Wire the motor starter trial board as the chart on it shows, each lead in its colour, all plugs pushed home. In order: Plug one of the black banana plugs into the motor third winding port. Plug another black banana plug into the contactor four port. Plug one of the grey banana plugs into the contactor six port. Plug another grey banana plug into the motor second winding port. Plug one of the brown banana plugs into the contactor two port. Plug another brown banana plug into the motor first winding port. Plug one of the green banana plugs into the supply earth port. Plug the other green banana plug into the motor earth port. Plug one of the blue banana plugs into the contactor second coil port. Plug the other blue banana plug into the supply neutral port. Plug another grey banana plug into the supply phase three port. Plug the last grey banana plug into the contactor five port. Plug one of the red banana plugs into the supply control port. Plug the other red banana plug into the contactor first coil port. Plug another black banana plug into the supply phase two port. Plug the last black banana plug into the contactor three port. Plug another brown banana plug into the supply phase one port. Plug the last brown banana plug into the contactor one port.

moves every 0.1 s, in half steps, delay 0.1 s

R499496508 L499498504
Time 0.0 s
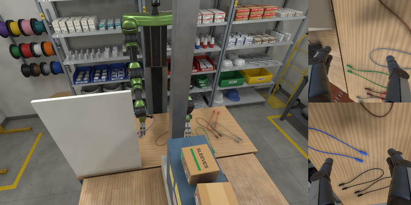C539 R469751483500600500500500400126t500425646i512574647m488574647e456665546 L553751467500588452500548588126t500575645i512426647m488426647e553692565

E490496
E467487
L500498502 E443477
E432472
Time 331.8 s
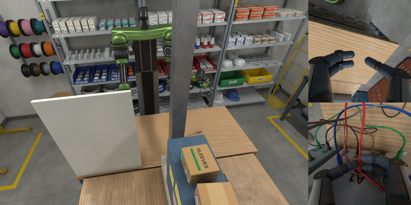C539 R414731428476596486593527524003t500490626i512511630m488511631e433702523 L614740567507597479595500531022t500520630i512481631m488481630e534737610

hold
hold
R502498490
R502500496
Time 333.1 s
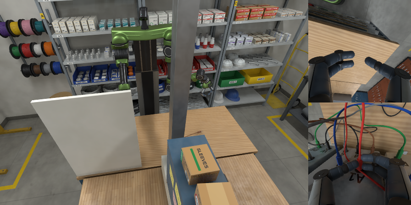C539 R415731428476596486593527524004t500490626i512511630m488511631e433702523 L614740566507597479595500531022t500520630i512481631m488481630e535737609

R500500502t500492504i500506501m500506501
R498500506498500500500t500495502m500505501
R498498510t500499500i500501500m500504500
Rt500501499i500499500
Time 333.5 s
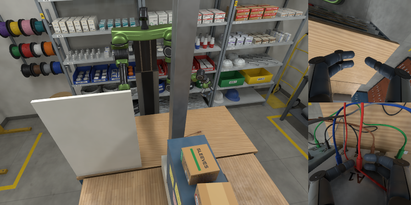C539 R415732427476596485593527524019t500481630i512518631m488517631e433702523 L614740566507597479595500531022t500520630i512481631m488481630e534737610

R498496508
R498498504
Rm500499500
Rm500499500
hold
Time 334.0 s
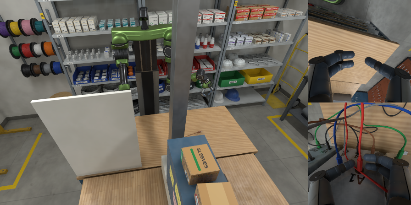C539 R414731428476596485593527523018t500482630i512517631m488518631e433703524 L614740566507597479595500531022t500520630i512481631m488481630e534737610

Rm500499500
hold
Rt500505500i500495500m500495500
hold
Rt500505500i500495500m500495500
Rt500505500i500495500m500495500
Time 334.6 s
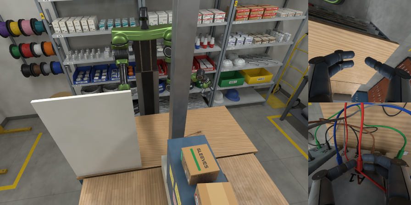C539 R414731428476596485593527523010t500486630i512513631m488514631e433703524 L614740566507597479595500531022t500520630i512481631m488481630e534737610

Rt500500499i500499500m500495500
Rt500503498i500498499m500498499
Rt500508495i500494497m500495497
Rt500513493i500491495m500492495
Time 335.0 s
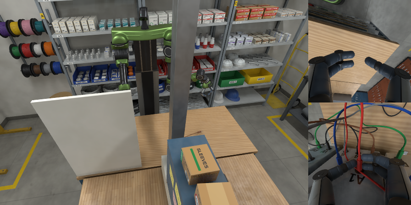C539 R414731428476596485593527523008t500487630i512512631m488512631e433703524 L614740566507597479595500531022t500520630i512481631m488481630e534737610

Rt500513492i500490495m500491495
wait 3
R500498500t500515489i500487492m500488493
R500498498t500516489m500487493
R502498494t500516489
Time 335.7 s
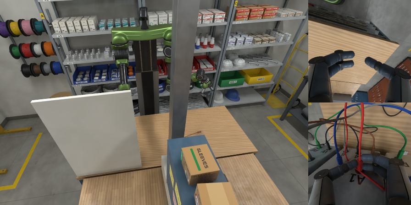C539 R414731428476596485593527523005t500489628i512511631m488511630e432703524 L614740566507597479595500531022t500520630i512481631m488481630e534737610

R502498490
R502496486
R504498484
R503498482
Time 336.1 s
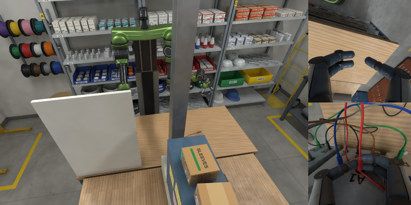C539 R414731428476596485593527523005t500489628i512511630m488511630e433702523 L614740567507597479595500531022t500520630i512481631m488481630e534737610

hold
R502498490
R500498496
R500498498
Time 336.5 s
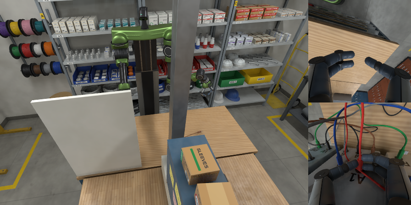C539 R414731427476596485593527523005t500489628i512511630m488512630e433701523 L614740567507597478595500531022t500520630i512481631m488481630e535737610

hold
hold
hold
R500498500
R500498506
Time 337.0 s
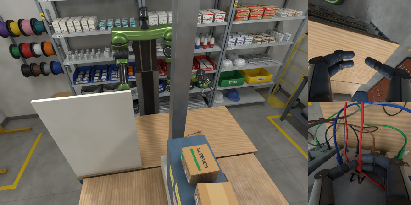C539 R414731428476596485593527523005t500489628i512511630m488511630e433702523 L614740566507597479595500531022t500520630i512481631m488481630e535737609

R498498512t500514490i500487493m500488493
R498498516
R497498522
R497498528
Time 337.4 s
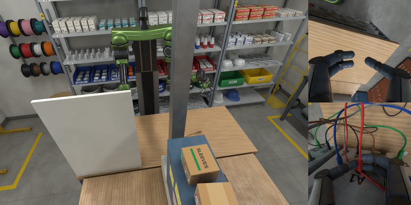C539 R414731428476596484593527523005t500489628i512511630m488511630e432704524 L614740566507597479595500531022t500520630i512481631m488481630e534737610

R495498536t500513491i500488493m500489494
R495498538
R493498544
R492500552
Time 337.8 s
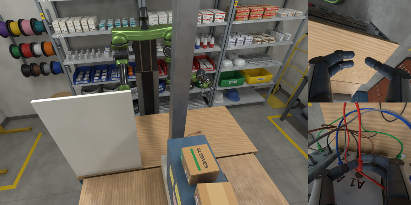C539 R414731433476596484593527523005t500489628i512511630m488512630e432708528 L614740566507597479595500531022t500520630i512481631m488481630e534737610

R488500564
R486498574
R484494584
R485490592
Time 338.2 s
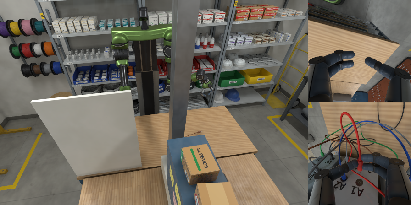C539 R412731443476596484593527523005t500489628i512511630m488512630e431715535 L614740566507597479595500531022t500520630i512481631m488481630e534737610

R485486594
R485484594
R486486586
R488488574
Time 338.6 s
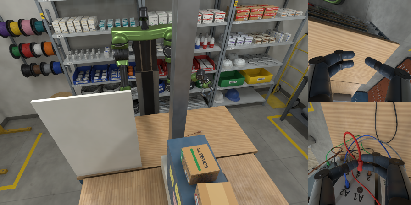C539 R410729458476596484593527523005t500489628i512511630m488512630e429723546 L614740566507597479595500531022t500520630i512481631m488481630e534737610

R490490558
R491492542
R495496524
hold
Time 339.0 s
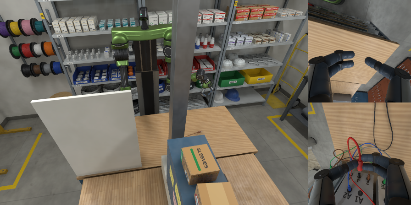C539 R408728469476596484593527524005t500489628i512511630m488512630e428727553 L614740566507597479595500531022t500520630i512481631m488481630e534737610

hold
hold
hold
hold
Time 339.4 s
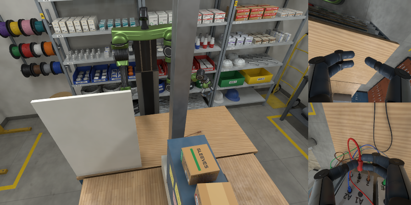C539 R408728470476596485593527523005t500489628i512511630m488512630e428727554 L614740566507597479595500531022t500520630i512481631m488481630e534737610

R498498504
hold
R500498506
R502500516
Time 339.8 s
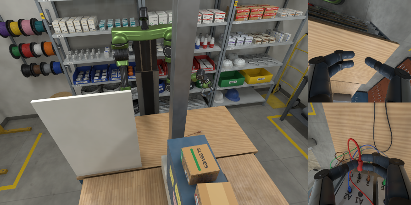C539 R408728470476596485593527523005t500489628i512511630m488512630e428727554 L614740566507597479595500531022t500520630i512481631m488481630e534737610

R509502532
R520506555
R530510577
R543520587498498500500
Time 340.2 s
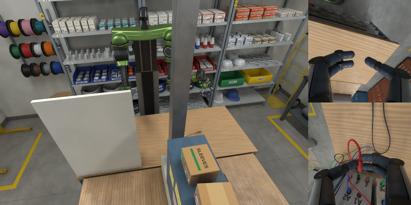C539 R409728473476596485593527523005t500489628i512511630m488512630e429729557 L614740566507597479595500531022t500520630i512481631m488481630e534737610

R557532588
R568544578496496502500
R576552570496494502500
R580556558494492502500
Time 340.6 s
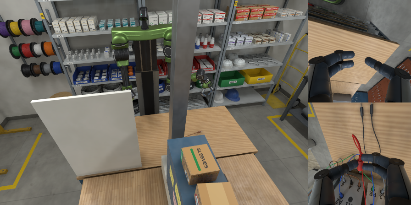C539 R418733488476596483593528524005t500489628i512511630m488512630e429733571 L614740566507597479595500531022t500520630i512481631m488481630e534737610

R581556550494492502500
R579552538494492502500
R573546530494492502500
R557536520494492500500
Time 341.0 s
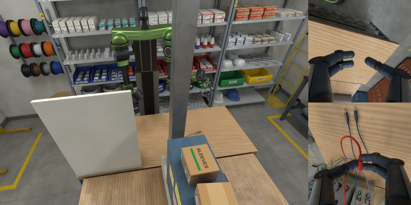C539 R431741496475594479591530527005t500489628i512511630m488512630e429736582 L614740566507597479595500531022t500520630i512481631m488481630e535737610

R540526515496494500500
R522516509
hold
hold
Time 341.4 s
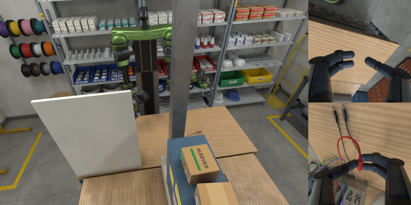C539 R441747499475593475590533530005t500489628i512511630m488512630e429736586 L614740566507597479595500531022t500520630i512481631m488481630e535737609

hold
hold
hold
hold
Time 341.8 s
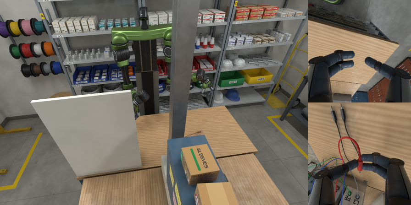C539 R441748499475593475590532530005t500489628i512511630m488512630e429736586 L614740566507597479595500531022t500520630i512481631m488481630e535737610

hold
hold
hold
hold
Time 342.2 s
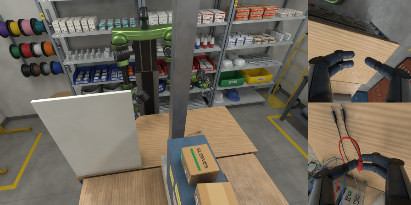C539 R441748499475593475590532530005t500489628i512511630m488512630e429736586 L614740566507597479595500531022t500520630i512481631m488481630e535737610

hold
hold
hold
R500488494
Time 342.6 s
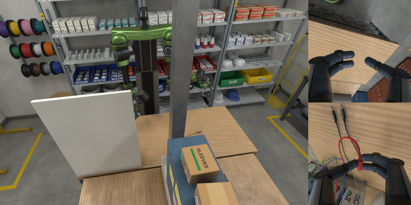C539 R441748499475593475590532530005t500489628i512511630m488512630e429736586 L614740566507597479595500531022t500520630i512481631m488481630e535737610

R499478482
R495460466
R489446454
R474436447502502498500
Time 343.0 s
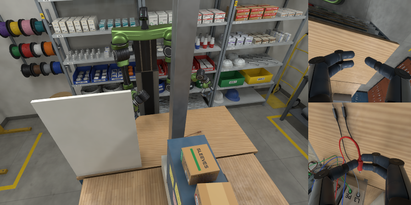C539 R441745497475593475590532530005t500489628i512511630m488512630e431736583 L614740566507597479595500531022t500520630i512481631m488481630e535737610

R456434443504504498500
R436438444506508498500
R422444446508508498500
R412456445506508498500
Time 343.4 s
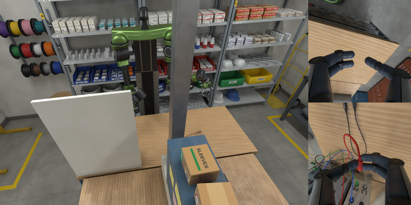C539 R435734487476594477591530529005t500489628i512511630m488512630e434733571 L614740566507597479595500531022t500520630i512481631m488481630e535737610

R410468439506508498500
R412482433
R416494426502506500500
R426502426502506500500
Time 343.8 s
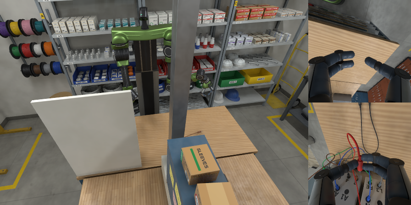C539 R422729478476595482592528526005t500489628i512511630m488512630e432729560 L614740566507597479595500531022t500520630i512481631m488481630e535737610

R442504424
R466504425
R486504430
R498504444
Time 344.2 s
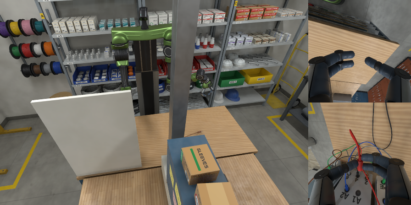C539 R410729464476596485593527524005t500489628i512511630m488512630e429725550 L614740566507597479595500531022t500520630i512481631m488481630e534737610

R503502460
R503500478
hold
hold
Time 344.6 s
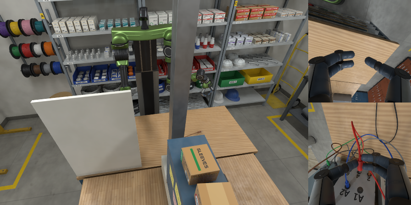C539 R410730456476596484593528524005t500489628i512511630m488512630e430722544 L614740566507597479595500531022t500520630i512481631m488481630e534737610

R500498502500500498500
hold
hold
hold
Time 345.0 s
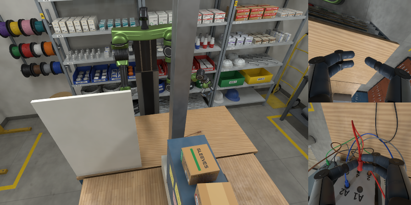C539 R410730455476596484593527524005t500489628i512511630m488512630e430721544 L614740566507597479595500531022t500520630i512481631m488481630e534737610

R500500494502500496500
R501498482506500490500
R503498466509502482500
R505498452511502478500
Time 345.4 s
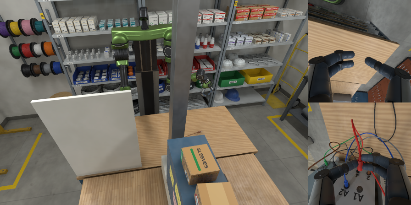C539 R411730453480597486594523524005t500489628i512511630m488512630e429720542 L614740566507597479595500531022t500520630i512481631m488481630e534737610

R506500446509502478500
R508500444507502482500
R507502450
R507502456
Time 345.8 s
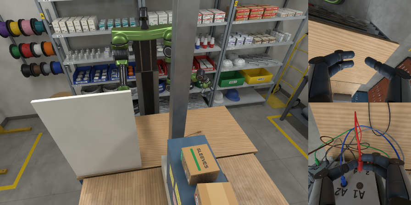C539 R412730444491599492597511524005t500489628i512511630m488512630e428713533 L614740566507597479595500531022t500520630i512481631m488481630e534737610

R505502466
R505500476
R502500486
hold
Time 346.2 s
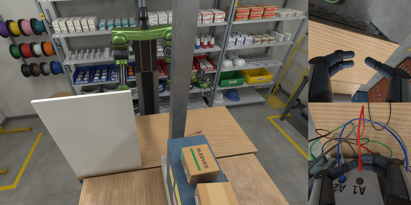C539 R413731438492599493597509523005t500489628i512511630m488512630e428708528 L614740566507597479595500531022t500520630i512481631m488481630e534737610

hold
hold
R500500492496500498500
R501502482494500498500
R503502474
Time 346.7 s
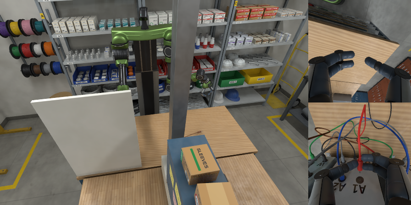C539 R413731437492599492597509523005t500489628i512511630m488512630e428707527 L614740566507597479595500531022t500520630i512481631m488481630e534737610

R503500474
R503498476
R503498480
R501498482
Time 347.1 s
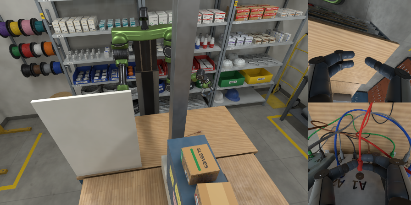C539 R414731433493599490597509523005t500489628i512511630m488512630e428704524 L614740566507597479595500531022t500520630i512481631m488481630e534737610

R502496484
hold
hold
hold
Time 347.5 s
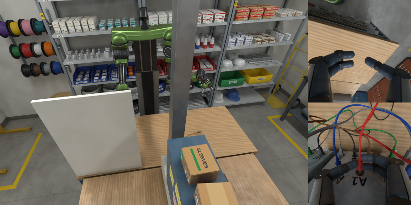C539 R414731430493599490597509523005t500489628i512511630m488512630e429702522 L614740566507597479595500531022t500520630i512481631m488481630e534737610

hold
hold
R500498494t500513492i500489494
R502496488
R501496482t500512492
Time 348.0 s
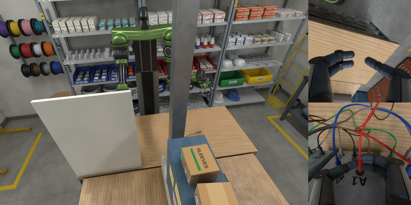C539 R414731429493599490597509523005t500489628i512511630m488512630e429701522 L614740566507597479595500531022t500520630i512481631m488481630e534737610

R503496480m500490494
R503496480
R503496480
hold
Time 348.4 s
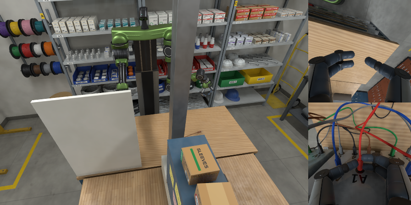C539 R414731428493599490597509523005t500489628i512511630m488512630e429699520 L614740567507597478595500531022t500520630i512481631m488481630e534737610

hold
R500496494
R500496500
R500498502
